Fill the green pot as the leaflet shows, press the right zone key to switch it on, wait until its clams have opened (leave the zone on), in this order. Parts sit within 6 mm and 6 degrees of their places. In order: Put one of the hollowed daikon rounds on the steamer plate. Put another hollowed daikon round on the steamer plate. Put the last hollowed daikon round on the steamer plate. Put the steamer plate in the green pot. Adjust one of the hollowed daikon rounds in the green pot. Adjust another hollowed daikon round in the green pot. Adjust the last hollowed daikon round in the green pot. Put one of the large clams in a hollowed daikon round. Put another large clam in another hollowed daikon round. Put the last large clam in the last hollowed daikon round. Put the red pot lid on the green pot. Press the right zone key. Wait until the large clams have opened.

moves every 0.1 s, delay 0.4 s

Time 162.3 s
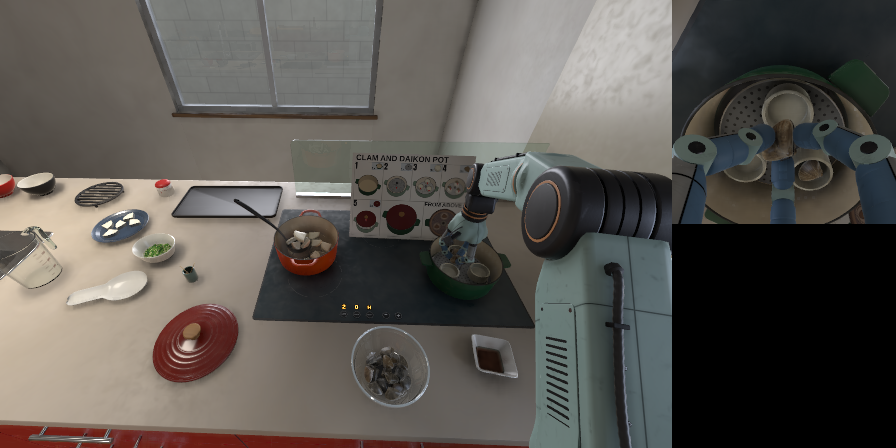C542 R586649384500600500486500599017t500484646i515508646m485508646e568550307

R499526499
R500522500
R500515500
R500507500
Rt500505498i498498499m502497499
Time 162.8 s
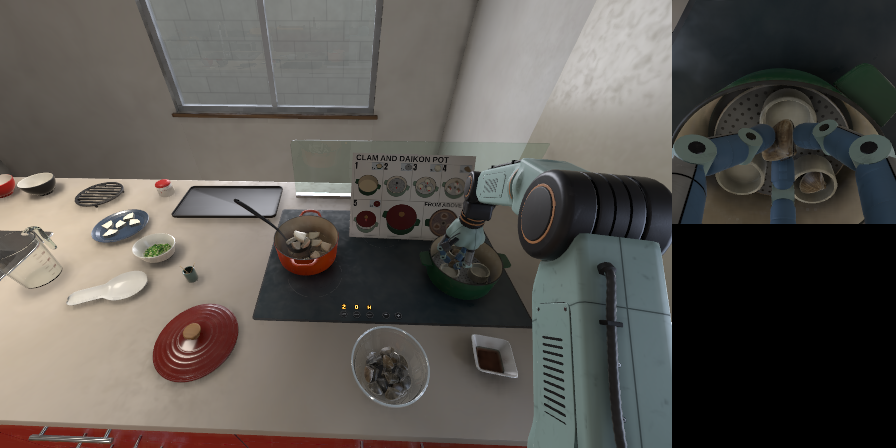C542 R586656384500600500486500599017t500484646i515508646m485508646e568552309

R500500502t500502500i499499500m501499500
R500500504t500499500i501501500m499501500
R500499505t500497500i503501500m497502500
R500496504t500495500i504502500m496502500
R500490502t500495500
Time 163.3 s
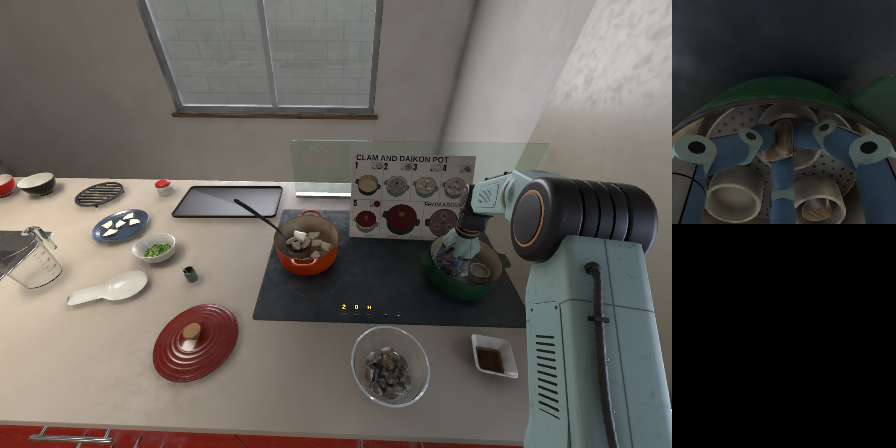C542 R586663384500600500486500599017t500484646i515508646m485508646e569555311

R500484501t500496500i503502500m497502500
R501477500
R501474500i501502500
R500477500
R499484500
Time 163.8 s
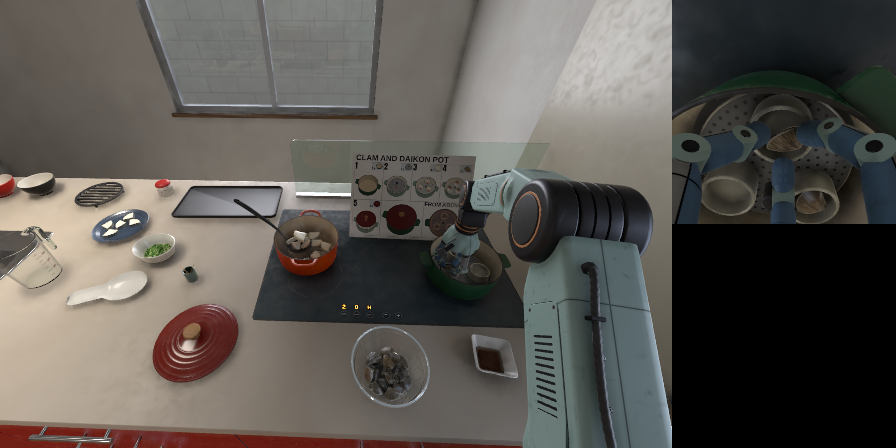C542 R585661386500600500486500599025t500479647i518510646m482510646e569556311

R500491501
R500497500
hold
hold
R503500492500501500500t500494500i506503500m495504500
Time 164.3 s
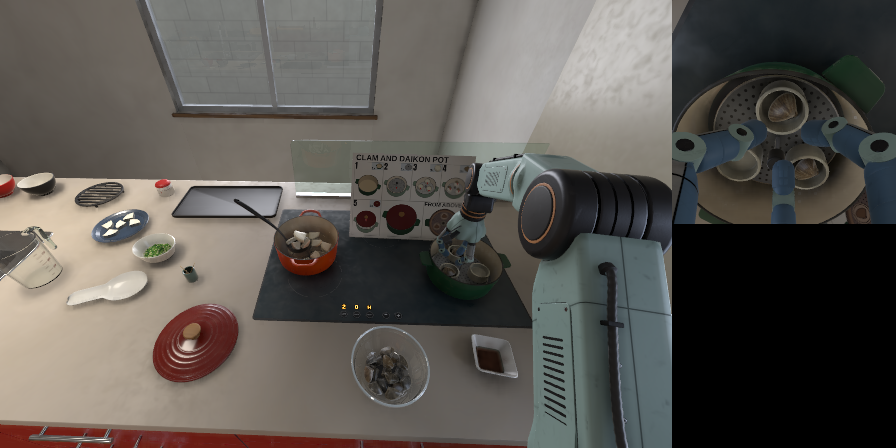C542 R586650386500600500486500599030t500477646i520512646m480511646e568551308

R507500483500502500500
R513500471500504501500
R517500461500505501500
R519499455500505500500
R519500453499505500500
